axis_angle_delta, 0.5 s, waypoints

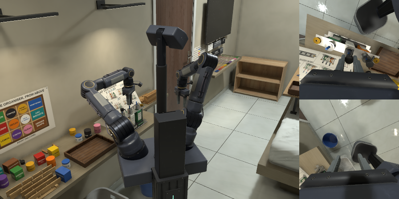R 401 -280 198, -1 0 -100, -94 -34 1, 55. L 487 81 222, 0 0 -100, -82 58 0, 24. Base. Camera -1138 338 982, 88 -22 -41, -25 -97 -2

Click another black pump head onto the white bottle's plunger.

right position: 0.1 0.0 0.0; rotation: -0.93 -0.38 0.02 0.1
left position: 0.3 0.2 -0.8; rotation: -0.01 -0.03 1.00 0.4; gripper: 0.0
base: -0.1 0.0 0.0
